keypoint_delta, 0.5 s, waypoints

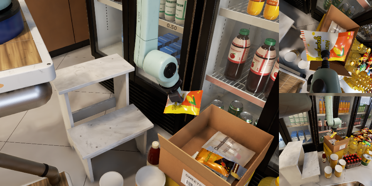R 153 539 683, 43 86 27, 90 -40 -15, 0. Camera 1145, 1 60 80, 100 -1 0

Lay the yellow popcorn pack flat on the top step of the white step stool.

R361495600499468565495462575
